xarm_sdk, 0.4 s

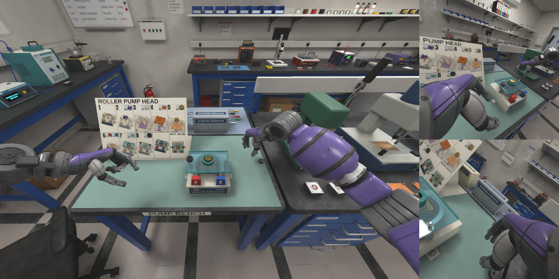R 563 -174 111, -1 0 -100, 96 29 -1, 39, tips 15 20 124, 24 74 126, 6 74 125, -10 40 66. L 382 247 185, -18 -68 -71, -97 25 0, 26, tips 15 -19 125, 15 -75 125, 6 -43 74, -10 -41 66. Base. Head 0 41. Camera 134 0 546, 75 0 -66, 0 -100 0
right.set_servo_cartesian([562.6, -174.5, 110.7, -179.6, 0.0, 106.8])
right.set_gripper_position(343)
right.move_thumb(14.9, 20.3, 124.1)
right.move_index(24.0, 73.8, 125.8)
right.move_middle(5.9, 74.2, 125.5)
right.move_ring(-9.9, 40.0, 65.6)
left.set_servo_cartesian([381.8, 247.2, 185.2, 179.7, -45.0, -104.4])
left.set_gripper_position(228)
left.move_thumb(15.2, -18.6, 124.6)
left.move_index(15.3, -75.2, 125.3)
left.move_middle(6.3, -43.4, 74.3)
left.move_ring(-9.9, -40.6, 66.3)
base.move(0.0, 0.0, 0.0)
head.move(0.1, 41.3)

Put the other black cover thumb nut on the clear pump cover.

right.set_servo_cartesian([580.7, -245.4, 58.4, -180.1, 0.0, 105.7])
right.set_gripper_position(345)
right.move_thumb(15.0, 20.1, 124.1)
right.move_index(23.9, 73.8, 125.8)
right.move_middle(5.8, 73.8, 125.5)
right.move_ring(-9.9, 40.3, 65.3)
left.set_servo_cartesian([381.9, 247.3, 185.1, 179.7, -45.0, -104.4])
left.set_gripper_position(232)
left.move_thumb(14.8, -18.6, 124.6)
left.move_index(14.4, -76.0, 125.0)
left.move_middle(6.2, -43.4, 74.2)
left.move_ring(-9.9, -40.6, 65.9)
base.move(0.1, 0.1, 0.0)
